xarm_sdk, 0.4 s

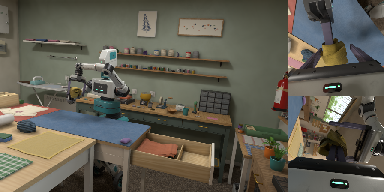R 440 0 407, 36 86 36, -30 -26 92, 5. L 428 2 380, 27 20 -94, -89 43 -16, 118. Base. Camera 1522 1558 724, -80 -58 -17, -60 80 8
right.set_servo_cartesian([439.8, -0.4, 406.7, 68.7, 9.4, 153.7])
right.set_gripper_position(36)
left.set_servo_cartesian([428.2, 2.0, 379.5, -170.2, 16.9, -113.1])
left.set_gripper_position(786)
base.move(0.0, 0.0, 0.0)

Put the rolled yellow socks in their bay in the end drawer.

right.set_servo_cartesian([440.0, -0.3, 406.8, 68.7, 9.4, 153.7])
right.set_gripper_position(44)
left.set_servo_cartesian([442.3, 27.6, 386.3, -170.0, 17.2, -113.0])
